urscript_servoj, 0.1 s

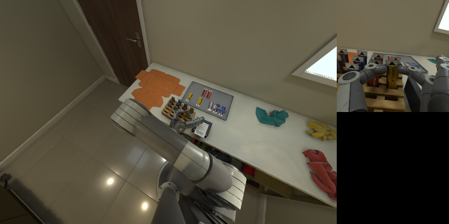R joints -84 64 -11 133 -120 96 -109, 427 223 944, 98 -21 -1, -21 -97 11, 23, tips 0 -26 158, 30 114 166, 0 20 160, -30 113 165. Torso joints 806. Base. Camera 0 184 1658, 45 21 -87, 41 -91 0
servoj([-1.4702, 1.1087, -0.1904, 2.3182, -2.1014, 1.6671, -1.9010])
rq_move(217)
set_thumb([0.000, -0.026, 0.158])
set_index([0.030, 0.114, 0.166])
set_middle([0.000, 0.020, 0.160])
set_ring([-0.030, 0.113, 0.165])
set_torso([0.806])
set_base([0.000, 0.000, 0.0000])

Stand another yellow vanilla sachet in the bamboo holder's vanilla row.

servoj([-1.4551, 1.1534, -0.1723, 2.3115, -2.1129, 1.6861, -1.7819])
rq_move(223)
set_thumb([0.000, -0.025, 0.157])
set_index([0.030, 0.113, 0.165])
set_middle([0.000, 0.018, 0.159])
set_ring([-0.030, 0.113, 0.166])
set_base([0.000, 0.000, 0.0002])
